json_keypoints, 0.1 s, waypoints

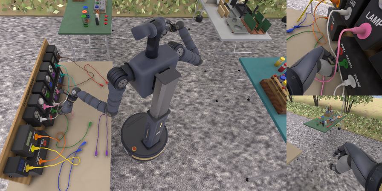R 408 -397 1116, 18 50 -85, 94 -34 0, 13, tips 15 27 124, 16 67 126, 6 43 74, -10 40 66, -22 39 60. L 365 617 852, 51 58 -63, 83 -51 20, 1, tips 16 -35 123, 16 -58 124, 7 -44 73, -10 -40 65, -21 -39 58. Base. Camera -515 529 2057, 43 -37 -82, -59 -80 6
{"right": {"points": [385.5, -456.7, 1218.2, 392.2, -391.5, 1116.3, 423.2, -402.9, 1116.5], "thumb": [15.1, 27.2, 123.9], "index": [15.6, 67.4, 125.8], "middle": [6.1, 43.2, 74.4], "ring": [-10.1, 40.0, 66.5], "little": [-21.7, 39.3, 60.1]}, "left": {"points": [303.4, 547.5, 927.9, 373.3, 612.0, 853.9, 356.1, 622.5, 849.8], "thumb": [15.6, -35.5, 122.6], "index": [16.5, -58.3, 123.5], "middle": [6.6, -43.7, 72.7], "ring": [-9.7, -40.3, 64.7], "little": [-21.2, -39.3, 58.2]}, "base": [0.0, 0.0, 0.000]}

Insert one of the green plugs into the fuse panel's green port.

{"right": {"points": [384.1, -457.0, 1218.6, 391.4, -391.6, 1117.0, 422.4, -402.9, 1117.3], "thumb": [15.2, 27.1, 123.9], "index": [15.6, 67.1, 125.0], "middle": [6.0, 43.2, 74.5], "ring": [-10.2, 40.1, 66.2], "little": [-21.4, 39.3, 60.1]}, "left": {"points": [306.1, 549.7, 928.8, 374.3, 614.7, 853.8, 357.5, 624.7, 849.8], "thumb": [15.3, -36.0, 124.6], "index": [15.5, -56.8, 125.1], "middle": [6.5, -44.0, 74.7], "ring": [-9.7, -40.3, 66.6], "little": [-20.8, -38.6, 60.0]}, "base": [0.1, 0.0, 0.000]}
